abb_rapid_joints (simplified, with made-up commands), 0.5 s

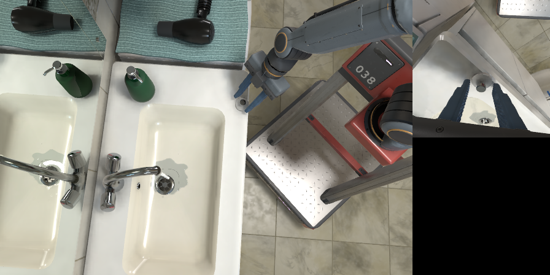R joints 69 9 143 57 28 -114, 302 -331 859, 43 -4 -90, 10 99 0, 46. Torso joints 568. Camera 590 -174 1853, -12 -15 -98, -76 65 0
MoveAbsJ [68.9,9.2,142.6,57.0,27.5,-114.4], v10, fine, tool0;
g_MoveTo 45.7;
Set_torso [567.7];

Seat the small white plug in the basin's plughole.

g_MoveTo 0.4;
